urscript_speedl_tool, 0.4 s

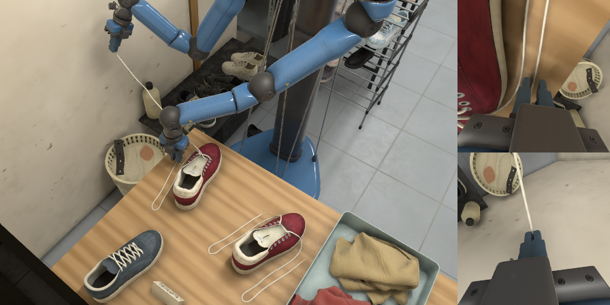R -442 1042 1269, -41 90 -13, -64 -38 -67, 3. L -173 1208 855, 0 100 0, -93 0 37, 14. Base. Camera 2039, 1 81 59, 100 -2 0

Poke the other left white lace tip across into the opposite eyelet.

speedl(in_tool([0.000, 0.000, 0.000, 0.00, 0.00, 0.00]), a=5) # right
rq_move(255) # right
speedl(in_tool([-0.001, 0.001, 0.038, 0.00, 0.00, 0.00]), a=5) # left
rq_move(217) # left
set_base([0.000, 0.000, 0.000])
